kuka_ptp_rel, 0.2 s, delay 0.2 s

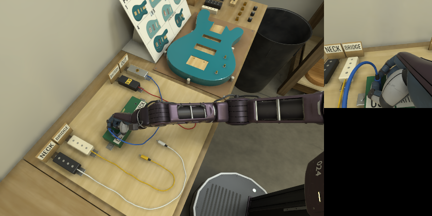R joints 42 8 -37 74 12 -51 81, 667 17 41, 32 63 -70, 89 -46 0, 0, tips 17 30 90, 16 48 92, 5 38 53, -9 36 47, -18 35 43. Torso joints 711. Base. Camera 414 195 656, 18 -48 -86, -93 -38 1

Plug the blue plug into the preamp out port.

PTP_REL {A1 0.07, A2 -0.06, A3 -0.01, A4 -0.23, A5 0.04, A6 0.10, A7 -0.04}
GRIP(1.0)
SET_thumb({thumb_x 1.4, thumb_y -13.4, thumb_z 5.9})
SET_index({index_x -2.6, index_y 14.5, index_z 9.1})
